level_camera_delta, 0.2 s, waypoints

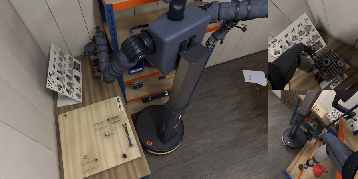R 569 894 965, 0 100 0, -88 0 -48, 96, tips 15 -12 123, 21 106 124, 4 106 125, -13 107 122, -28 104 102. L -372 947 977, -1 99 12, 99 0 11, 29, tips 15 -25 125, 24 -69 125, 6 -69 125, -10 -40 66, -22 -39 60. Base. Camera 1135, -3 83 55, 100 4 0

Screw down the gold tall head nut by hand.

R499499499t500500500i500500500m500500500 L501501499499499500501t500501500i500500500m500500500r500500500l500500500 B500500500
